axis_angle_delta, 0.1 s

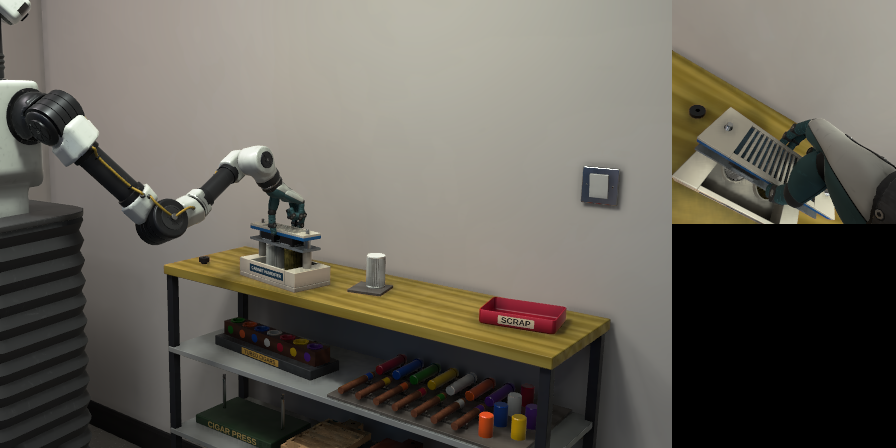R 569 -425 143, 1 0 -100, 95 -31 1, 58, tips 15 9 124, 24 82 125, 6 82 125, -10 40 66, -21 39 60. Base. Camera -1229 -1589 567, 86 48 -19, 49 -87 2

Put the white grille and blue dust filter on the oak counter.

position: 0.0 0.0 0.0; gripper: 4.1; thumb: 0.1 2.3 -0.3; index: -0.1 -1.0 -0.1; middle: 0.0 -0.9 -0.2; ring: 0.0 0.0 -0.3; little: 0.1 0.0 -0.3
base: 0.0 0.0 0.0
